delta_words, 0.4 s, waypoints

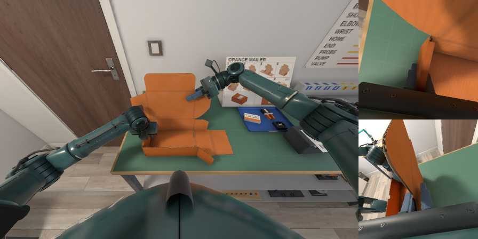R 42 305 447, -87 49 -8, -1 15 99, 12. L -151 482 372, -1 94 34, 100 1 1, 9. Base. Head 0 45. Camera 1354, 0 70 71, 100 0 0

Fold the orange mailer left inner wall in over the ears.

R right 29 up 16 away 6 tipnear 2 ccw 1 open 6 L down 13 tipaway 0 close 9 B500500500
